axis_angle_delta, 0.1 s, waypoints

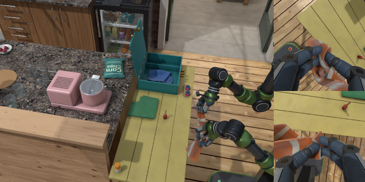R 434 -102 306, 31 0 -95, 19 -98 6, 0, tips 0 -8 144, 12 7 147, -12 8 146. L 426 118 305, 30 1 -95, 67 -71 21, 0, tips 0 15 144, 12 -2 146, -12 -1 146. Base. Camera 587 936 1472, 14 -68 -72, -98 -20 -1

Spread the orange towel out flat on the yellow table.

right position: 0.1 -0.8 0.0; rotation: -0.46 -0.29 0.84 0.4; thumb: 0.0 2.5 -1.6; index: 0.0 -2.3 -1.2; middle: 0.0 -2.1 -1.1
left position: 0.1 -0.7 -0.1; rotation: -0.67 -0.40 -0.62 0.1; thumb: 0.0 -2.5 -1.3; index: 0.0 1.9 -1.1; middle: 0.0 2.0 -1.2
base: -0.1 0.6 -0.1
